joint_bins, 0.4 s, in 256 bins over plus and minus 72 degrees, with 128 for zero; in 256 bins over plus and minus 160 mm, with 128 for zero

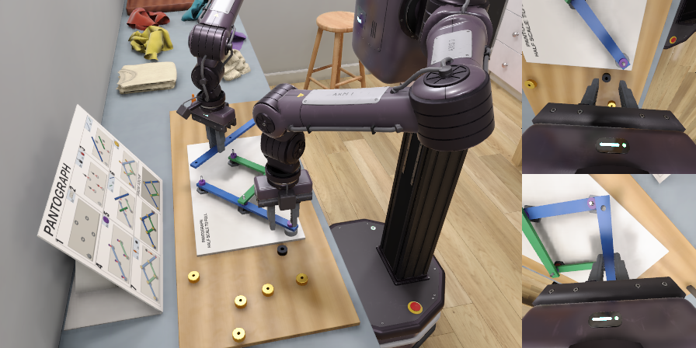R joints 94 8 -114 77 -68 9 117, 510 -16 881, 0 0 -100, 68 -74 0, 18. L joints 92 64 -112 114 -71 -8 49, 398 285 871, 0 0 -100, -100 0 0, 37. Torso joints 752. Base. Camera 540 924 1541, -12 -77 -63, -98 18 -3

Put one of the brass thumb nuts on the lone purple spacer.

125 122 127 123 130 128 124 0 127 144 130 125 127 128 137 85 128 128 128 128
